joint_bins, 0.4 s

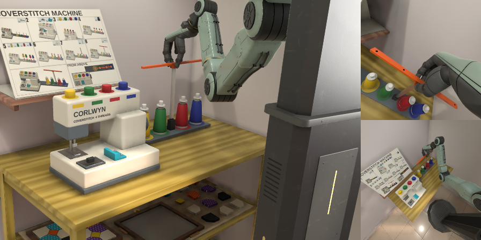R joints 18 45 95 21 -104 -21, 738 -127 305, 4 1 -100, 97 24 4, 13, tips 19 39 148, 31 71 150, 8 71 150, -13 52 68. Torso joints 594. Base. Camera -704 752 615, 80 -51 -31, -52 -85 6

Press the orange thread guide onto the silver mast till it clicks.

128 129 129 128 126 129 0 128 128 128 128 128 128 128 128 128 128 128 128 128 128 128 128
